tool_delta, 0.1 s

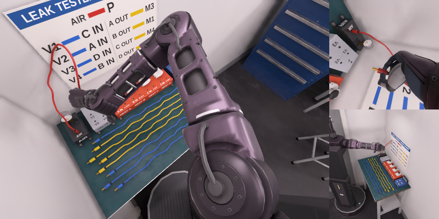R -284 503 305, -22 63 75, -96 1 -29, 1, tips 14 28 90, 16 46 91, 6 37 53, -8 34 48, -17 31 46. Base. Camera 1525, 3 89 45, 100 -4 0

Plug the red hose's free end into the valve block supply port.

R527525546502494502499t504522485i504480485m500500500r500500499l501500500 B500500500
